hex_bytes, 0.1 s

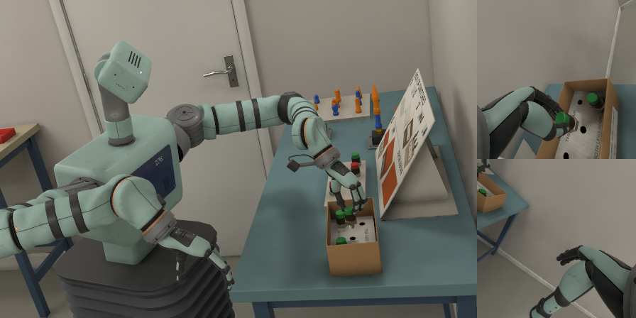R -183 604 887, 0 100 0, 93 0 -36, 81, tips 13 -10 103, 18 89 104, 4 90 105. L 127 706 1227, -1 100 -3, -72 2 69, 16, tips 13 -24 104, 17 -54 105, 3 -53 104. Base. Camera 823, -8 39 92, 98 19 0

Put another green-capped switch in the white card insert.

8008008008008008000008008008008008008008008008007FB80184A800800800FA7800800800800800800800800800800800800
